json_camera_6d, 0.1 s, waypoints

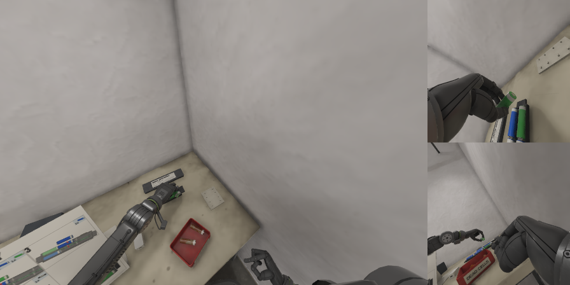R 111 398 483, -98 -4 18, 12 -87 47, 0, tips 17 37 68, 15 37 103, 5 36 63, -8 34 56, -19 33 50. L -192 232 666, 0 32 95, -47 84 -28, 12, tips 13 -25 104, 20 -50 105, 5 -50 105, -9 -35 47, -18 -35 43. Base. Camera 703, 0 -75 -67
{"right": {"position": [0.111, 0.398, 0.483], "rotation": [-0.134, -0.484, -0.865, 0.123, -0.874, 0.470], "gripper": 0.000, "thumb": [0.017, 0.037, 0.068], "index": [0.015, 0.037, 0.103], "middle": [0.005, 0.036, 0.063], "ring": [-0.008, 0.034, 0.056], "little": [-0.019, 0.033, 0.050]}, "left": {"position": [-0.192, 0.232, 0.666], "rotation": [0.882, 0.449, -0.146, -0.472, 0.836, -0.280], "gripper": 0.012, "thumb": [0.013, -0.025, 0.104], "index": [0.020, -0.050, 0.105], "middle": [0.005, -0.050, 0.105], "ring": [-0.009, -0.035, 0.047], "little": [-0.018, -0.035, 0.043]}, "base": [0.000, 0.000, 0.000]}

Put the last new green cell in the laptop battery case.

{"right": {"position": [0.111, 0.397, 0.483], "rotation": [-0.133, -0.485, -0.865, 0.124, -0.874, 0.471], "gripper": 0.000, "thumb": [0.017, 0.037, 0.068], "index": [0.015, 0.038, 0.104], "middle": [0.005, 0.036, 0.064], "ring": [-0.008, 0.034, 0.056], "little": [-0.019, 0.032, 0.050]}, "left": {"position": [-0.241, 0.242, 0.671], "rotation": [0.981, 0.185, 0.059, -0.142, 0.892, -0.429], "gripper": 0.000, "thumb": [0.014, -0.039, 0.100], "index": [0.019, -0.044, 0.103], "middle": [0.005, -0.044, 0.103], "ring": [-0.009, -0.035, 0.047], "little": [-0.018, -0.034, 0.043]}, "base": [0.000, 0.000, -0.001]}
